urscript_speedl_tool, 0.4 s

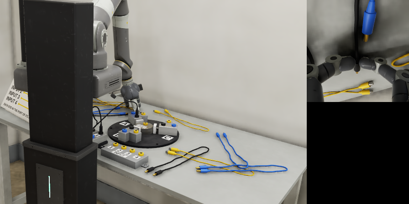R -51 628 1803, 30 95 10, -22 -4 98, 5, tips 0 -16 157, 30 124 158, 0 12 161, -30 106 171. Base. Camera 636, 2 30 96, 100 -6 0

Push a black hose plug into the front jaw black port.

speedl(in_tool([-0.020, -0.006, -0.150, -0.04, 0.32, -0.52]), a=5)
rq_move(255)
set_thumb([0.000, 0.003, 0.000])
set_index([0.000, -0.021, 0.015])
set_middle([0.000, 0.000, 0.000])
set_ring([0.000, -0.010, 0.006])
set_base([0.000, 0.000, 0.000])
